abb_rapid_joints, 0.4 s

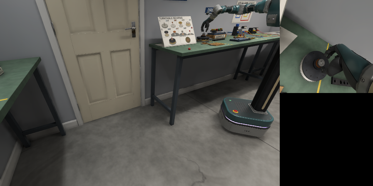R joints 86 70 -87 110 51 -91 92, 530 -366 968, 0 0 -100, 61 -79 0, 39, tips 15 20 124, 24 74 126, 6 74 125, -10 40 66, -21 39 60. Torso joints 674. Base. Camera 701 1440 1100, 29 -82 -50, -95 -32 -2
MoveAbsJ [86.2,70.3,-87.0,110.2,51.3,-91.3,92.2], vmax, fine, tool0;
g_MoveTo 39.5;
Set_thumb [14.5,19.5,124.0];
Set_index [23.8,74.0,125.6];
Set_middle [5.9,73.9,125.3];
Set_ring [-10.2,40.3,66.1];
Set_little [-21.1,38.8,59.6];
Set_torso [674.1];
Set_base [0.0,0.0,0.0];

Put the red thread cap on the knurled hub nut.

MoveAbsJ [87.0,65.6,-85.6,110.6,52.2,-94.0,92.1], vmax, fine, tool0;
g_MoveTo 39.4;
Set_thumb [14.4,19.1,124.0];
Set_index [23.8,73.1,125.5];
Set_ring [-10.3,40.1,66.1];
Set_little [-21.1,38.9,59.1];
Set_base [0.1,0.2,0.0];
